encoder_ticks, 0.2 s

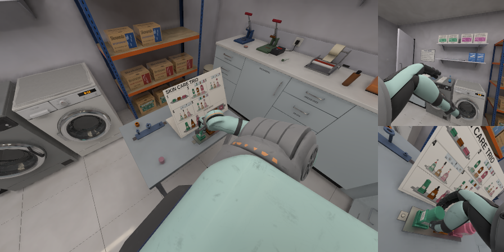R joints -28 51 3 131 40 -86 85, 270 -431 93, 0 -1 -100, 82 -57 0, 34, tips 12 16 104, 20 62 105, 5 62 105. L joints -46 55 69 130 118 -44 49, 283 452 471, 65 -61 -46, -76 -51 -40, 81, tips 13 10 103, 18 -89 104, 3 -89 105. Torso joints 410. Base. Head -49 51. Camera 42 -58 656, 41 -47 -78, -75 -66 0
1732,2623,2077,3538,2504,1069,3015,34,12,16,104,20,62,105,5,62,105,1530,2677,2832,3531,3387,1543,2601,81,13,10,103,18,-89,104,3,-89,105,410,0,0,2048,1495,2629

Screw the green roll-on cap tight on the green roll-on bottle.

1647,2799,2092,3484,2584,1443,2678,34,12,15,104,20,62,105,5,62,105,1530,2678,2831,3531,3385,1544,2602,81,13,10,103,18,-89,104,3,-89,105,410,0,0,2048,1496,2629
